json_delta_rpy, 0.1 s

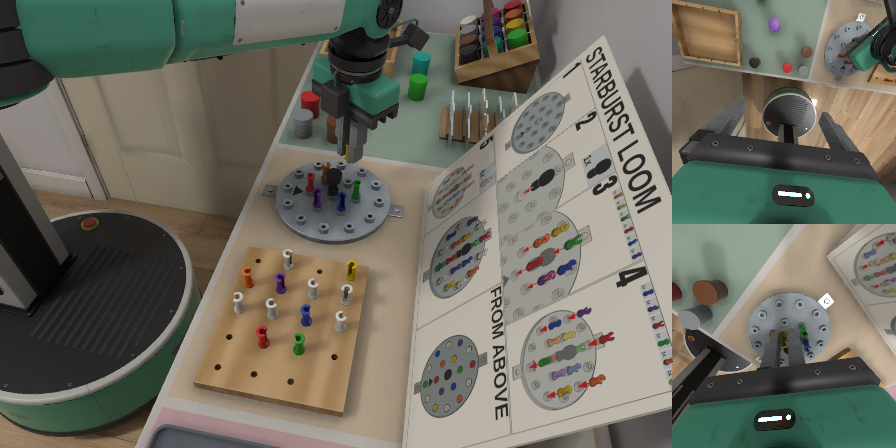R 675 -23 877, 0 0 -100, 83 -55 0, 11. L 551 157 1119, 0 0 -100, 0 -100 0, 110. Camera 757 -556 1302, -12 67 -73, 98 22 4

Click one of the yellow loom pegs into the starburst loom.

{"right": {"position": {"x": 0.0, "y": -0.3, "z": -8.3}, "grip": 0.00}, "left": {"position": {"x": 0.1, "y": -0.4, "z": 0.0}}}
